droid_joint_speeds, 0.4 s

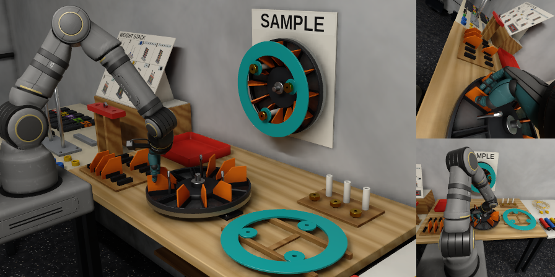R joints 2 29 -32 124 67 59 -135, 380 -67 886, -7 5 -100, 57 82 0, 16, tips 13 25 105, 18 54 105, 3 54 106. Torso joints 576. Base. Camera -351 -1185 1430, 61 73 -31, 76 -65 -4

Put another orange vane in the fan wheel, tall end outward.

[-0.35, -0.58, 0.01, 0.16, -0.36, -0.14, 0.42, 0.80, 0.000, 0.000, 0.000, 0.000, 0.000, 0.000, 0.000, 0.000, 0.000, 0.000, 0.000, 0.000, 0.000]
